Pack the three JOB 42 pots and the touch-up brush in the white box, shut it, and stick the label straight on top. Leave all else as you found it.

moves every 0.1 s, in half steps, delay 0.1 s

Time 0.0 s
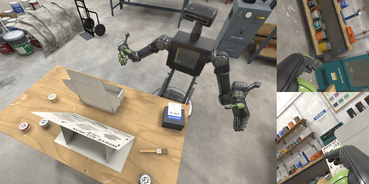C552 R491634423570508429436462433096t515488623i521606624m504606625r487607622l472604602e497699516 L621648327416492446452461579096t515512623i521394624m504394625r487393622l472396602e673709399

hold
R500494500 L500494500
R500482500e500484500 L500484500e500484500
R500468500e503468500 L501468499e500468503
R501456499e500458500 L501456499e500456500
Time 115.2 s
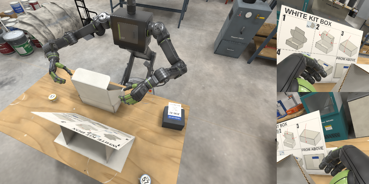C552 R394643387581552471466501406042t515518624i521575625m504576625r488576621l473578610e368644497 L480642358420551531536500593042t515481624i521425625m504425626r488424621l473422609e568653420

R509500435497484497500 L452500458502516504500
R510498463499492499500 L470496480
L491496497
L502496504499500499500
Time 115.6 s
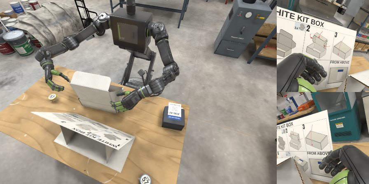C552 R396644378584550478474501404043t515518624i521575625m504576625r488576621l473578610e373643485 L472643351422549538543500590042t515481624i521425625m504425626r488424621l473422609e557650415

hold
hold
hold
hold
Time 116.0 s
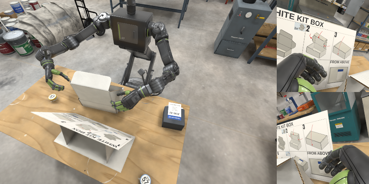C552 R396643379583550477473500404042t515518624i521575625m504576625r488576621l473578610e373643485 L473643352422550538543500590042t515481624i521425625m504425626r488424621l473422609e557650415

L503498503
L504500501
hold
L501498501
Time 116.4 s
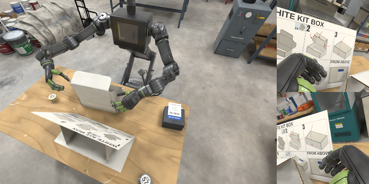C552 R396643379583550477473500404043t515518624i521575625m504576625r488576621l473578610e373643485 L473643352422550537543500590042t515481624i521425625m504425626r488424621l473422609e557650415

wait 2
R490496490500494500500 L518498498500496500500
R484496476501490499500 L532498497503492500500
R504496460504486498500 L524498501504486498500
R525496452504484498500 L506498508504482498500
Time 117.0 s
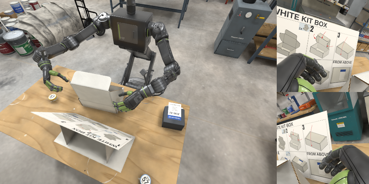C552 R394643375585550482478502402042t515518624i521575625m504576625r488576621l473578610e378639476 L477643351421550535539498592042t515481624i521425625m504425626r488424621l473422609e561651416

R523496470503488500500 L499498507503486500500
hold
hold
hold
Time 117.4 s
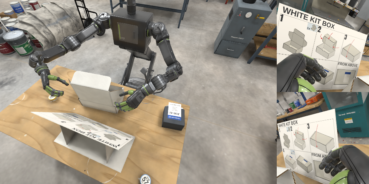C552 R398643369586550489486504401042t515518624i521575625m504576625r488576621l473578610e383634469 L477643351418550529532497595042t515481624i521425625m504425626r488424621l473422609e563652418

hold
hold
R522496509 L486498517
R540496516 L471496534
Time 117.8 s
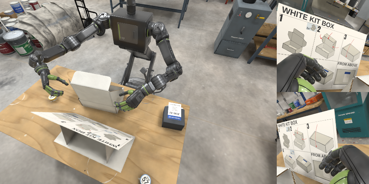C552 R397643370586550489485504401042t515518624i521575625m504576625r488576621l473578610e383634470 L477643351418550529532497595042t515481624i521425625m504425626r488424621l473422609e563651418

R542496517 L467496535500502500500
R536496514500496500500 L470496526500504500500
R533498506500492500500 L472496518500508500500t500501501
R533498500499490499500 L474498514500510500500
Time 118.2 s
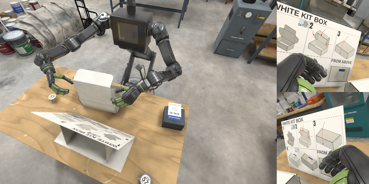C552 R405643372586550490486504401042t514519624i521575625m504576625r488576621l473578610e381639474 L471643357419550530533497594041t514481624i521425625m504425626r488424621l473422609e562653418

R531498502497490500500 L476498514499508501500t502501501
R528500505494492500500 L478500518494508503500
R527500509492492500500t503500500 L482500522492508503500t503500500
R523500513487490502500t503500501 L487502523487510502500t504500500
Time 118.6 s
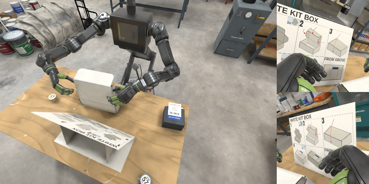C552 R410643373586550495493502400043t513518624i521575625m504576625r488576621l473578610e383640472 L466643360421550535539499592043t513482625i521425625m504425626r488424621l473422609e559653417

R520502519483490503500t504500501 L491504527483512503500e506508505
R519506526480488506500t504501501e491520519 L497506530480512503500e512514511
R517508529480488506500t504501500 L501508531480510503500t503499500e512518514
R512510528480490506500 L501510531480510503500
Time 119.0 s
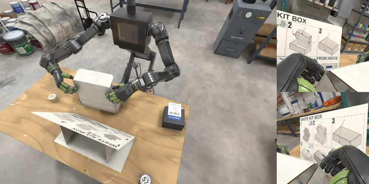C552 R415644376585552496502490401043t515518625i521575625m504576625r488576621l473578610e382644475 L464644365422552536547510588043t515482625i521425625m504425626r488424621l473422609e560656419

R512512528478490506500 L501514531477512504500
R511514529476488508500 L501516531476512502500i500501500
R510516531476492508500t500501500 L503518532475508504500
R511520532475498507500 L504522534476502505500i500502500
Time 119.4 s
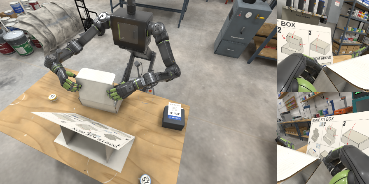C552 R417647382582556494511474404043t517518625i521576625m504576625r488576621l473578610e380650480 L465647371424556533554526580043t517482624i521424626m504425626r488424621l473422609e563660423

R510526531473500505500t499501500 L505526532475500507500t500499500
R509528528473500505500 L502530530473500505500t499499500
R508530524476500505500 L501532525476500505500
R506528520477500504500t499501500 L501530520476500505500i500502500
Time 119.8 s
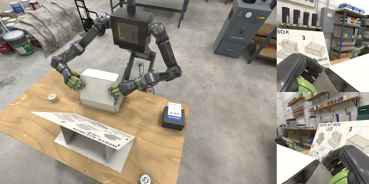C552 R419652388580558484514456411043t516518625i521576625m504576625r488576621l473578610e380659488 L466652378422558522553544573043t516482624i521424626m504424626r488424621l473422609e568667430

R505526515479500505500i500499500 L502528516479500505500t499499500
R505522513480500503500 L502524516482500505500i500502499
R503518508484500502500i500498500 L500518511485500505500
R502512507489500503500 L499514507489500503500i499502499m501501499
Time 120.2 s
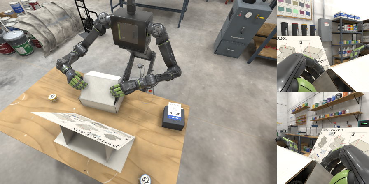C552 R420658391577558474515443419043t516518625i521576625m504576625r488576621l473578610e382666494 L467658381419558512551557565043t515483625i521424625m504424626r488424621l473422609e570672436

R502506504 L500508503494500500500i499502500
Lt500498499
Rt499502499 Lm500502500
Rt499503499m500499500 Lt500497499
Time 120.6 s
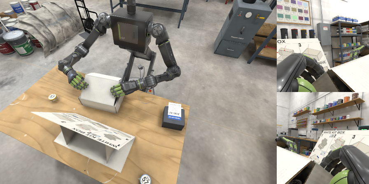C552 R420660392577557471516439422043t515517625i521575625m504576625r488576621l473578610e383668495 L467660382418557509550561561043t515483624i521425625m505424625r488424621l473422609e570674438

Ri499499500 Lt500496500m499500500r500505500l500504500
Rt500501500i499501500m500500501r500502500l500502500 Lt500492500i500503500m499501500
R500498500500494506500t500487500i499514500m500514500r500514500l500513499 L501500501500508494500t500497500i500501500m500501500r500501500l500501500
R497498500503482514500t501475500i499526499m500528500r500521500l500522495 L504500498497518486500t500501500i500499500m501500500r500498500l500497500
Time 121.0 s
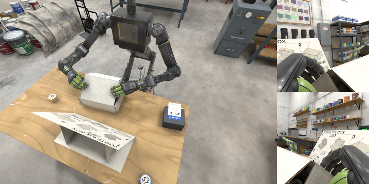C552 R420660392577557471516439422044t514517624i521576625m504576625r488576621l473578610e383668495 L467660382418557509550561561042t515482624i521425625m504424625r488426622l473426609e570674438

R494496500503476520500t501472498i500520499m500524499r500518500 L507498498497522480500t501505500i500497500m501498500r500496500l500494500
R493496502503476520500t502478496i501511499m500510499r500512500 L508498497495524479500t501506500i500496500m500496500r500494500l500493500
R480484506505480518500i501502501 L507496498495522482500t501507500i500494500m500494500r500492500l500492500
R459462511503486514500t500502501i501500501 L506496500497516486500t500506500i500495500m499494500
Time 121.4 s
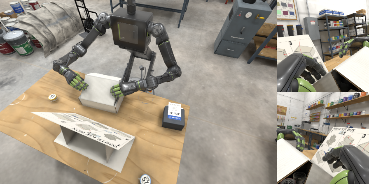C552 R418660392572567485536445425096t515488623i520600625m504602625r488599622l473600605e382662488 L469660381429567519566556550050t515486624i521420625m505421625r488422622l472420609e569669432

R458452516507500512500t500508503i500499500m500499500 L506496503498510490500t500505500m499497500
R479452516512514514500 Lt500501500i500499500
R499454516516522515500t500505501e465466525 L500498503t500499500m500501500
R509458514516526515500 Lt500498500i500501500
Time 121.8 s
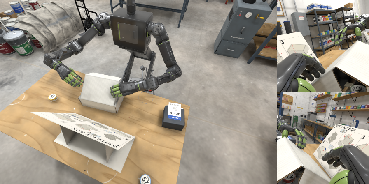C552 R411652395565575490542454422094t515491624i521600625m504601625r488601622l473600605e377653487 L470660381436573524574551544062t515492624i521414625m504416625r488416622l472414609e567665428

R513464512516528515500
R515466511515528514500 Li500502500
R513464509515526514500
R512464511515526514500 L500498503i500503500
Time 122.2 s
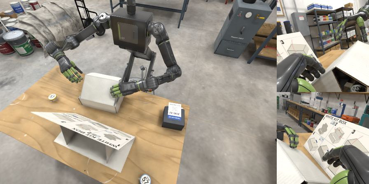C552 R413644397554584487529468410092t515494624i521600625m504601625r488601622l473600605e370646492 L470660381436573524574551544060t515490624i521415625m504416625r488416622l472414609e567665428

R519468509515526514500 Lm500501500
R526474508517526514500
R540484504516528512500 Li501503500
R555496500515528514500
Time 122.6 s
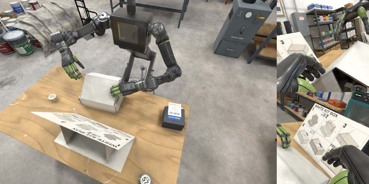C552 R416638399542590489512482402092t515494624i521600625m504601625r488601622l473600605e369637490 L470660381436573524574551544059t515490624i521415625m504416625r488416622l472414609e567665428

R569506496516526515500
R576512495516526515500 Li500503500
R580514493515526514500 Li500504501
R580516493515526514500
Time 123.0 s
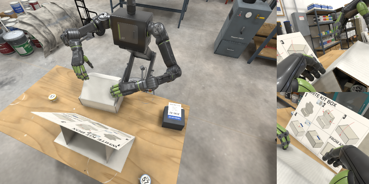C552 R432640397528596493490495401092t515494624i521600625m504601625r488601622l473600605e377631475 L470660381436573524574551544059t515490624i521416625m504417625r488416622l472414609e567665428

R563528494513522512500
R538548497507514507500
R516544501503506503500e508512494
R504520504e499502501 Li499505499
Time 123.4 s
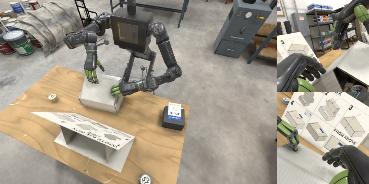C552 R443646396521598497477502403092t515494624i521601625m504601625r488601622l473600605e384630468 L470660381436573524574551544059t515490624i522416626m504417625r488416622l472414609e567665428

R500500503
hold
Rt500501500i500498500m500498500l500499500
R502508504493500502500t500513500i500487500m500488500r500489500l500490504
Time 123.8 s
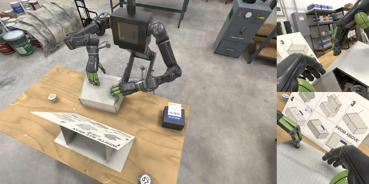C552 R444649396520598497476502403092t515494624i521600625m504601625r488601622l473600605e384630468 L470660381436573524574551544058t515490624i521417625m504417625r488416622l472414609e567665428

R504522504483502503500m500487500l500493503
R504524504476502505500t500511500i500488500m500488500r500489500l500492503 L514492500
R503518503472500507500t500499500i500488500m500501500r500489500l500485502 L534478493
R501514501472500507500t500502500i500497500m500500501r500493500l500492501 L546468491i500499500
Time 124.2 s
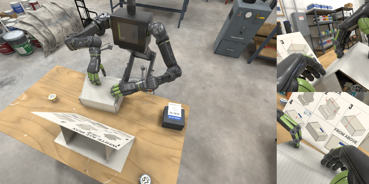C552 R444653396518597486476491403068t515505624i521587625m504589625r488590622l473592608e383634470 L471660381436573524574551544057t515490624i521420625m504417625r488416622l472414609e568665428

R500512500473500505500t500510500m500499500r500500499l500498500 L549468491i500497500
R499510499475500507500t500510500i500502500r500499500 L537476493
R498508496475500507500t501509500i500499500m500497500r500499500l499500500 Li500498500
R497510494476500505500t501507500i500496500m500496500r500499500l500497500
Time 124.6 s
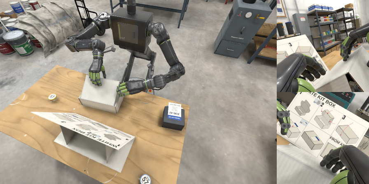C552 R444655395513593466477470407060t515510624i521583625m504588625r488585621l473584609e381639474 L480654379436573524574551544057t515490624i521418625m504417625r488416622l472414609e573662428

R497510497475500504500i500496500m500496500r500499500 L499498501
R499510499473502505500t500506500i500496500m500496500l500497500
R497510500472502507500t500505500i500496500m500496500l500496500
R499510504469500507500t500505500i500495500m500496500r500499500e496528521
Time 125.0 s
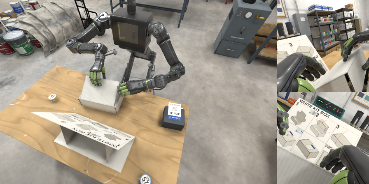C552 R444657393508584447479449416049t515517624i521579625m504583625r488583622l473580609e380647478 L481654378436573524574551544058t515490624i521417625m504417625r488416622l472414609e573662428

R500512508471500508500t500505500i500495500m500496500l500497500 L499498501
R500514508479500505500t500505499i500495499l500497500
R500516506493500502500i500494499m500497499r500499500l500497500
R499518504501500499500t500505499m500497499l500497500
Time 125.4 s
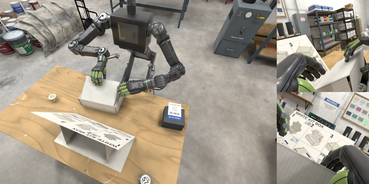C552 R444659394505574433482435426043t516520624i521577626m504579625r488582622l473576609e380651482 L481654378436573524574551544058t515490624i521417625m504417625r488416622l472414609e573662428

R499518501506500497500
R499514501r500499500
R497508500503502500500i500497500
hold
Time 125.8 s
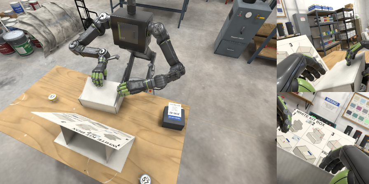C552 R444662394506575434481436425042t515520624i521575625m504578624r488582622l473574609e380653483 L481654378436573524574551544058t515490624i521417625m504417625r488416622l472414609e573662428

Rm500499501r500499500
R499504499503500500500
hold
Rr500499500
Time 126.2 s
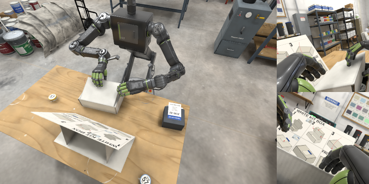C552 R444662394505576435481437425042t515520624i521575625m504578625r488581622l473574609e380653483 L481654378436573524574551544058t515490624i521417625m504417625r488416622l472414609e573662428

hold
R496500499507500498500t500502500i500498500m500499500
R497500497517502497500t500499500i500501500m500501500r500501500
R496498496524502495500t500498500i500503500m500503500r500503500l500503500
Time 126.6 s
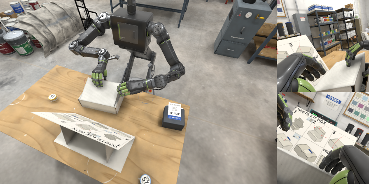C552 R444662394506578438481440423043t515519624i521575625m504578625r488580622l473574609e380652482 L481654378436573524574551544058t515490624i521417625m504417625r488416622l472414609e573662428

R496498496527500495500t500497500i500505500m500504500r500506500l500505500
R497496500527500495500t500489500i500512500m500511500r500512500l500514500e499468480
R499494507528500493500t500485500i500516500m500514500r500512500l500516499
R500494511528500493500t500487500i500511500m500512500r500505500l500512498
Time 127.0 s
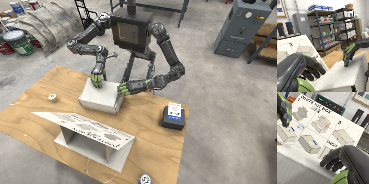C552 R444662394509588454478457413063t515509624i521586625m504588626r488590622l472585610e380647478 L481654378436573524574551544058t515490624i521417625m504417625r488416622l472414609e573662428

R505494515525500493500t500495500i500503500m500502500
R503500517518500495500t500501500m500497500
R503512517511500497500m500495500r500497500
R502522516500500500500i500499500m500495500
